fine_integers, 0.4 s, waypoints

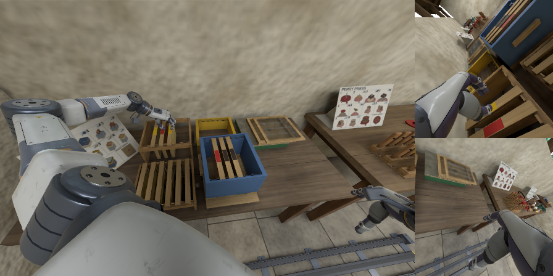R 480 -240 304, 0 0 -100, 100 0 0, 96, tips 15 -12 123, 24 106 124, 7 107 125, -10 40 66, -22 39 60. L 468 576 217, 18 3 -98, -66 74 -10, 27, tips 15 -25 124, 24 -67 125, 6 -68 126, -10 -40 66, -21 -39 60. Base. Head 36 46. Camera 116 47 743, 57 40 -72, 58 -81 0
48034,-23989,30416,-22224,-22194,-65,9600,1512,-1200,12280,2408,10571,12432,667,10660,12516,-1016,4013,6565,-2165,3866,5975,46757,57634,21701,-10715,27646,-606,2733,1480,-2545,12427,2364,-6726,12503,613,-6830,12554,-954,-3990,6572,-2105,-3873,5981,0,0,0,6201,8006

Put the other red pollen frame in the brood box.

48028,-23982,30417,-22226,-22195,-57,9600,1520,-1137,12308,2414,10597,12424,663,10680,12513,-1018,4017,6581,-2141,3866,5977,46784,63783,17185,-10722,27636,-530,2776,1411,-2536,12427,2368,-6731,12501,610,-6824,12556,-958,-3981,6565,-2082,-3869,5983,-5,6,1,6175,8006
